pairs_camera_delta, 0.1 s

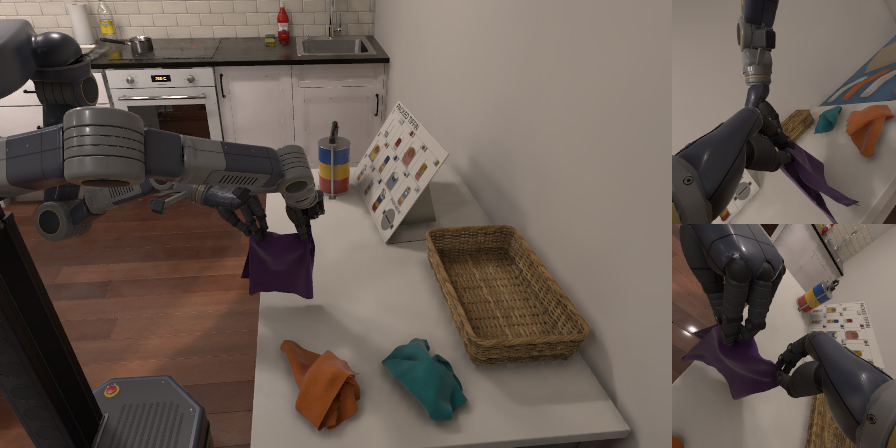R -68 23 1002, 16 83 53, -8 -52 85, 0, tips 17 43 122, 23 58 125, 6 57 125, -10 43 56, -22 41 51. L -168 22 993, 57 78 26, -74 35 57, 0, tips 14 -39 125, 22 -50 125, 7 -51 126, -10 -43 56, -22 -42 51. Base. Camera 1604, 0 -83 -55

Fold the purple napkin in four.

R: position x=-9 y=+8 z=-9 rotation rx=-0.8 ry=-0.3 rz=+0.4 thumb thumb_x=+1 thumb_y=+13 thumb_z=-5 index index_x=-1 index_y=-9 index_z=-3 middle middle_x=-1 middle_y=-6 middle_z=-4 ring ring_x=+0 ring_y=+0 ring_z=+0 little little_x=+1 little_y=-1 little_z=+1 | L: position x=-9 y=+11 z=-6 rotation rx=-0.5 ry=+0.1 rz=-0.3 thumb thumb_x=+3 thumb_y=-24 thumb_z=-10 index index_x=-2 index_y=+12 index_z=-5 middle middle_x=-1 middle_y=+11 middle_z=-6 ring ring_x=+0 ring_y=+0 ring_z=+0 little little_x=+0 little_y=+0 little_z=+0 | base forward=+0 left=+0 turn_left=+0.0
